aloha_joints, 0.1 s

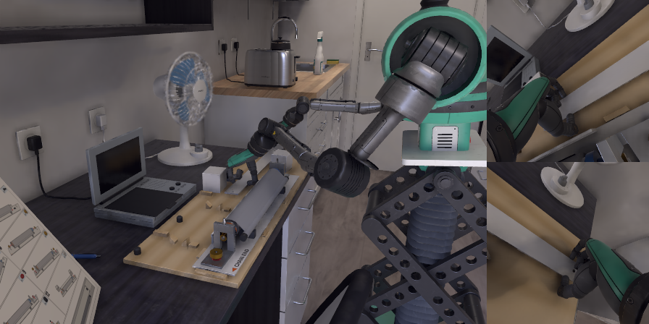R joints 13 43 -13 94 34 -56 15, 522 -349 12, -1 0 -100, 100 0 -1, 24, tips 17 20 106, 16 74 107, 6 44 70, -9 40 62, -21 40 57. L joints 34 10 -49 87 0 -74 49, 526 1 13, -1 1 -100, -100 1 1, 24, tips 16 -20 106, 16 -74 108, 6 -44 70, -10 -40 62, -21 -39 56. Torso joints 266. Base. Camera 98 1131 511, 33 -89 -33, -94 -35 0
[0.591, 0.176, -0.855, 1.518, 0.007, -1.290, 0.853, 0.25, 0.016, -0.020, 0.106, 0.016, -0.074, 0.108, 0.006, -0.044, 0.070, -0.010, -0.040, 0.062, -0.021, -0.039, 0.056, 0.222, 0.747, -0.224, 1.648, 0.598, -0.975, 0.263, 0.25, 0.017, 0.020, 0.106, 0.016, 0.074, 0.107, 0.006, 0.044, 0.070, -0.009, 0.040, 0.062, -0.021, 0.040, 0.057, 0.266, 0.000, 0.000, 0.000]

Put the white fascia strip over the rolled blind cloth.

[0.602, 0.185, -0.837, 1.586, 0.026, -1.357, 0.833, 0.10, 0.016, -0.024, 0.105, 0.017, -0.069, 0.107, 0.006, -0.044, 0.069, -0.010, -0.041, 0.060, -0.021, -0.040, 0.055, 0.222, 0.775, -0.201, 1.714, 0.615, -1.034, 0.285, 0.10, 0.017, 0.025, 0.105, 0.017, 0.069, 0.106, 0.006, 0.044, 0.067, -0.010, 0.041, 0.061, -0.021, 0.040, 0.055, 0.266, 0.000, 0.000, 0.000]
